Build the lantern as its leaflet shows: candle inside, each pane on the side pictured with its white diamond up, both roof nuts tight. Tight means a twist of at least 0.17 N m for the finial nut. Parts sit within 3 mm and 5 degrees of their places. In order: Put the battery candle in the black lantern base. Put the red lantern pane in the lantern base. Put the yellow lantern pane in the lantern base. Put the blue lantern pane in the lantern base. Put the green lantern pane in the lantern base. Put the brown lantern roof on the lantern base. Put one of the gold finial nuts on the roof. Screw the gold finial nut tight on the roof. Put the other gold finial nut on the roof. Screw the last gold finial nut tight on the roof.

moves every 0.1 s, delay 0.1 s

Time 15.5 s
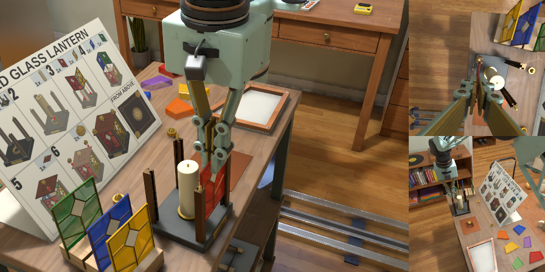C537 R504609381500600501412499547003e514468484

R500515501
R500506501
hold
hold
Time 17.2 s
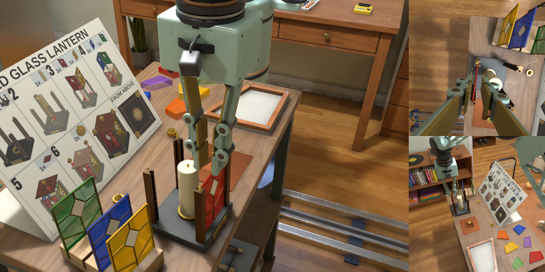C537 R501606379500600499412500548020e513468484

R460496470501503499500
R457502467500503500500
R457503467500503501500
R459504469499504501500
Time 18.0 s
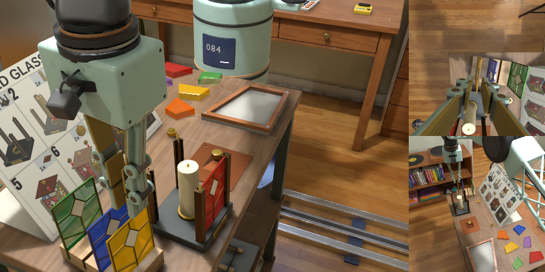C537 R472607356501600501416500555020e495495468

R498505499
hold
hold
R500511500500501500500
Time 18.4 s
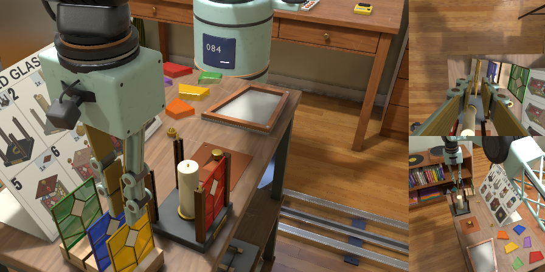C537 R472609355500600500416500555020e495497468

R500521500
R500526500
R500521500
R500511500
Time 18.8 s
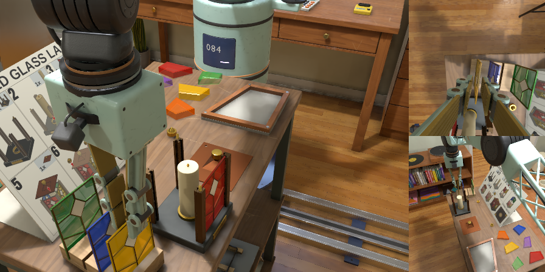C537 R472616355500600501417500556020e495499466

R500505500
hold
R500499500500500500480
hold
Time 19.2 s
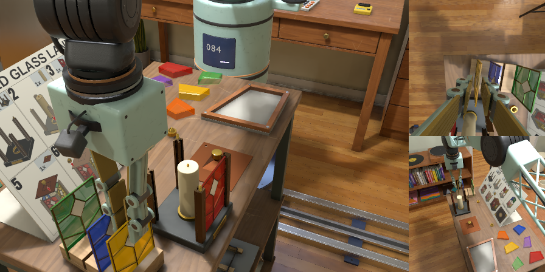C537 R472619355500600500417500555020e495500466

hold
hold
hold
hold
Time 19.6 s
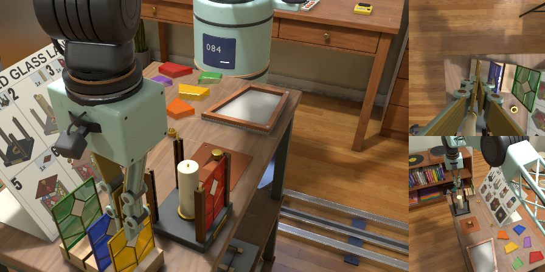C537 R472619355500600500417500555003e495500466

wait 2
R500484500
R500466500
R500449501
R500446500500500500500
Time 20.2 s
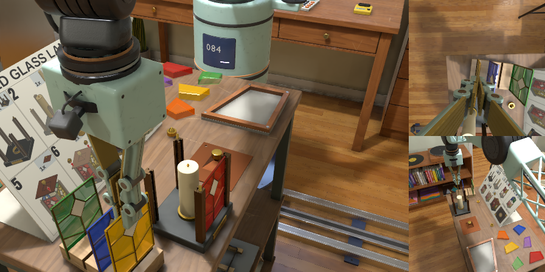C537 R472613355500600500417500555003e495498467

R500443500
R501443501501501500500
R506449509501509500500
R513460519501519500500
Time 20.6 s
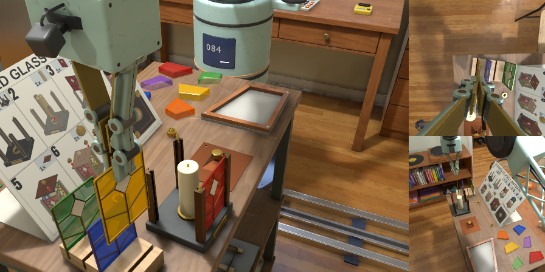C537 R472586356500600499418500557003e496490471

R518475528500527500500
R521489532500531500500
R522498534501533499500
R523499534502534499500
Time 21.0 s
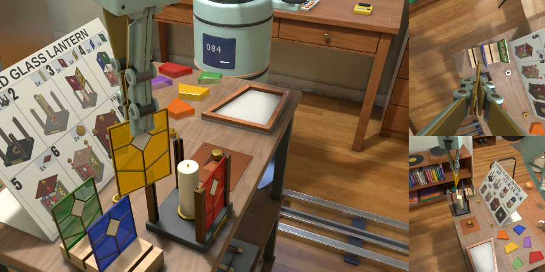C537 R480578368499600498447501585003e501473481

R523498534502534499500
R523499534501533499500
R522499535501533499500
R522498535502534499500
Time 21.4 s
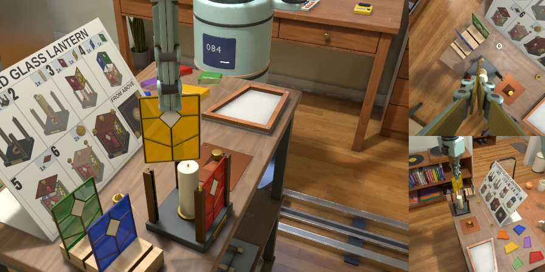C537 R489578382499600498494502600003e506458493

R522499533502533499500
R521501531502531499500
R515509523502522499500
R509516513501513499500
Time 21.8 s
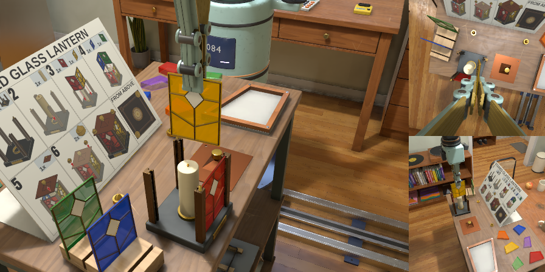C537 R498579396499600499540502592003e511448503

R503516505502506499500
R501510501
hold
hold
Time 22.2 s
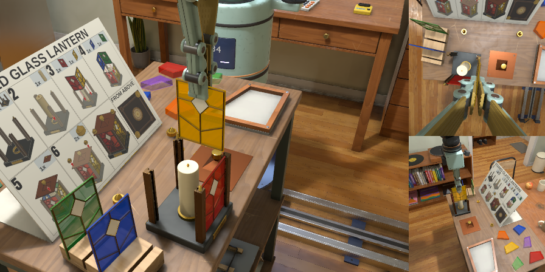C537 R499584398500600501547500588003e512448503

R500499500499500500500
hold
hold
R500501500
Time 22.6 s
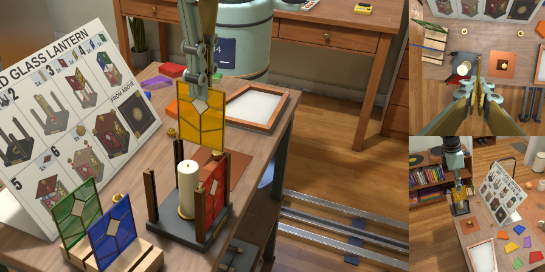C537 R499584398500600500547500588003e512448503

R501504500
R501505500
R501505500
R500503501
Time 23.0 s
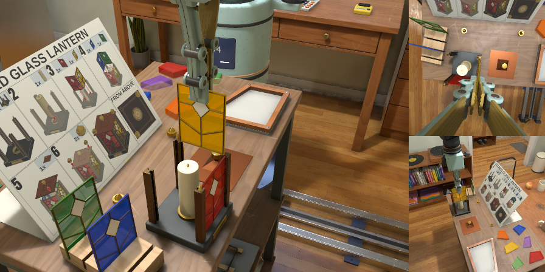C537 R500586398500600500547500588003e512448503

hold
hold
hold
R500515500
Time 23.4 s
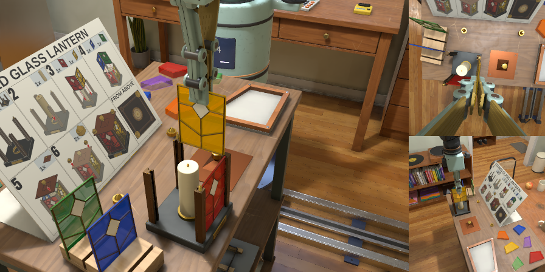C537 R500586398500600500547500588003e512448503

R500532500
R500548499
R500551500
R500548500
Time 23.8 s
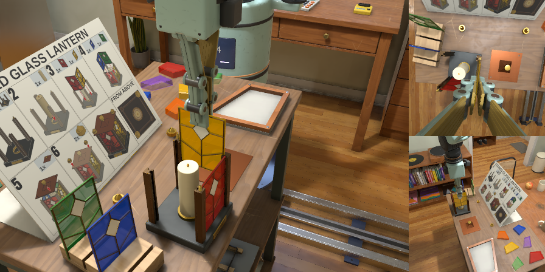C537 R500601398500600501547499588003e511453498

R500541500
R500526500
R500515500
R500505500
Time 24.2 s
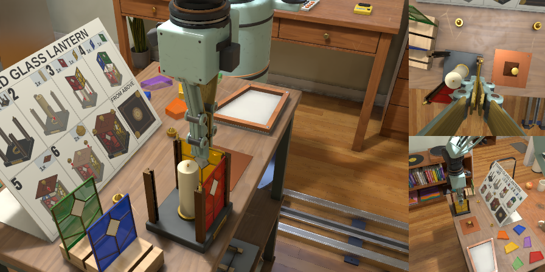C537 R499615398500600500547500588003e511460491

hold
hold
hold
R500500500500500500514
hold
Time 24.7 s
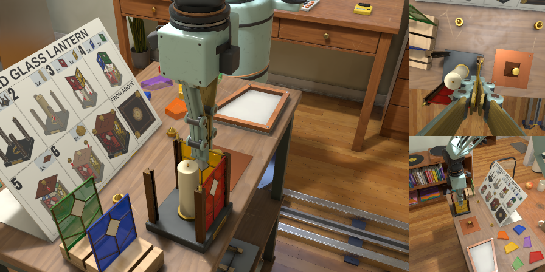C537 R499617398500600500547500588003e510460491

hold
hold
hold
hold
hold
